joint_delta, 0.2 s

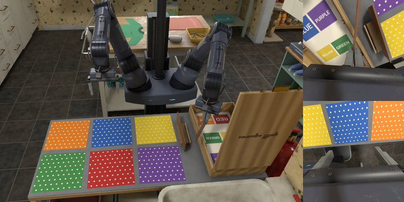R joints -12 5 -17 94 -19 80 -2, 398 -324 221, 0 0 -100, 0 -100 0, 110. L joints -13 39 1 72 -21 74 -15, 551 141 135, 0 0 -100, -57 -82 0, 3. Torso joints 490. Base. Camera 1396 -219 946, -78 9 -62, 11 99 2

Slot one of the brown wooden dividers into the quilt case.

L529508516476486507394498 B500500500
